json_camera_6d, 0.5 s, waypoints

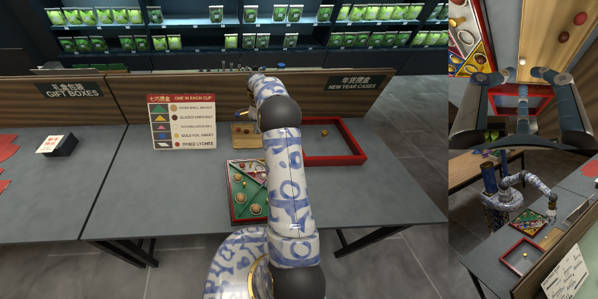R 168 -104 886, 20 59 78, 34 -79 51, 30, tips 0 -23 146, 20 11 147, -20 11 146. Base. Camera 750, 0 -65 -76
{"arm": {"position": [0.168, -0.104, 0.886], "rotation": [-0.918, -0.163, 0.362, 0.341, -0.792, 0.506], "gripper": 0.030, "thumb": [0.000, -0.023, 0.146], "index": [0.020, 0.011, 0.147], "middle": [-0.020, 0.011, 0.146]}, "base": [0.000, 0.000, 0.000]}

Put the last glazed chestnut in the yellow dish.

{"arm": {"position": [0.127, -0.139, 1.004], "rotation": [-0.641, -0.701, 0.311, 0.766, -0.565, 0.307], "gripper": 0.030, "thumb": [0.000, -0.024, 0.146], "index": [0.020, 0.011, 0.147], "middle": [-0.021, 0.012, 0.146]}, "base": [0.000, 0.000, 0.000]}
